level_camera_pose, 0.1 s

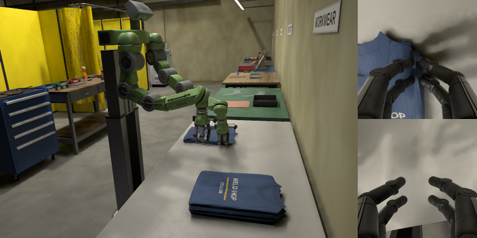R 102 522 1367, 0 100 0, -50 0 -87, 37, tips 19 -27 147, 18 27 147, -18 27 147, -18 -27 147. L 251 627 1580, 11 97 23, -39 26 -88, 6, tips 19 10 147, 18 -12 147, -18 -12 147, -18 12 147. Base. Camera 1448, -1 28 96, 100 5 0
R526631592500600500450500413037t500500500i500500500m500500500r500500500 L563657645511597523461526412006t500500500i500500500m500500500r500500500 B500500500

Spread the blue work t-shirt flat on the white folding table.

R526631592500600500450500413038t500499500i500501499 L563656645510597522460525412000t500495500i500507500m500506500r500495500
